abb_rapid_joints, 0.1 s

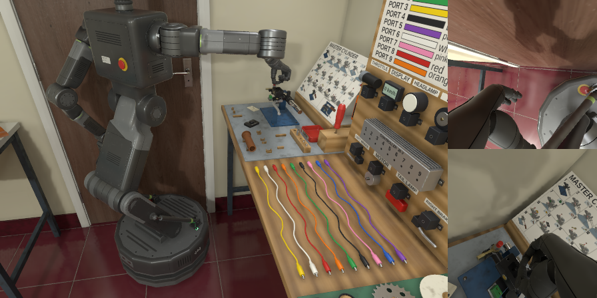R joints 88 61 -104 96 50 -57 71, 538 -377 979, 1 -1 -100, 94 -35 2, 0, tips 17 40 106, 19 52 108, 7 44 73, -10 40 65, -21 39 59. L joints -44 6 1 76 3 -39 89, -70 257 531, -11 -55 -83, 5 -84 54, 96, tips 15 12 123, 21 -106 124, 4 -106 125, -13 -107 122, -28 -104 102. Torso joints 383. Base. Camera -740 -973 1484, 68 50 -54, 59 -81 0
T_ROB_R: MoveAbsJ [88.3,61.5,-104.1,96.0,49.9,-57.2,71.2], vmax, fine, tool0;
T_ROB_R: g_MoveTo 0.0;
T_ROB_R: Set_thumb [17.4,39.9,106.3];
T_ROB_R: Set_index [19.1,51.7,108.0];
T_ROB_R: Set_middle [6.6,43.5,72.5];
T_ROB_R: Set_ring [-10.3,40.3,64.9];
T_ROB_R: Set_little [-21.4,39.4,58.9];
T_ROB_L: MoveAbsJ [-44.2,6.4,1.4,76.4,3.4,-39.1,89.3], vmax, fine, tool0;
T_ROB_L: g_MoveTo 96.0;
T_ROB_L: Set_thumb [15.1,12.0,123.1];
T_ROB_L: Set_index [21.1,-105.7,124.2];
T_ROB_L: Set_middle [4.0,-106.2,125.3];
T_ROB_L: Set_ring [-12.5,-106.9,121.6];
T_ROB_L: Set_little [-28.1,-104.4,102.2];
Set_torso [383.3];
Set_base [0.0,0.0,0.0];

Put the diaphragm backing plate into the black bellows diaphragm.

T_ROB_R: MoveAbsJ [88.2,61.5,-104.1,96.1,49.7,-57.2,71.5], vmax, fine, tool0;
T_ROB_R: Set_thumb [17.7,40.8,105.8];
T_ROB_R: Set_index [19.3,49.3,106.9];
T_ROB_R: Set_middle [6.6,43.5,69.6];
T_ROB_R: Set_ring [-10.3,40.3,62.1];
T_ROB_R: Set_little [-21.3,39.4,56.5];
T_ROB_L: MoveAbsJ [-44.2,6.4,1.4,76.5,3.4,-39.2,89.3], vmax, fine, tool0;
Set_base [0.0,0.1,0.0];
